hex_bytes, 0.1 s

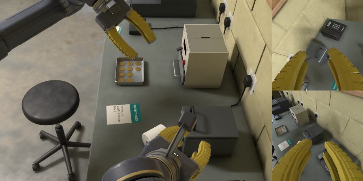R 113 544 373, 48 52 71, 76 15 -63, 29. L 18 557 709, 67 61 -43, -72 37 -59, 50. Camera 982, 0 72 70, 100 0 0

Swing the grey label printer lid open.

82384A91F7E580E801D377AA7ED8A88147DD8759AD
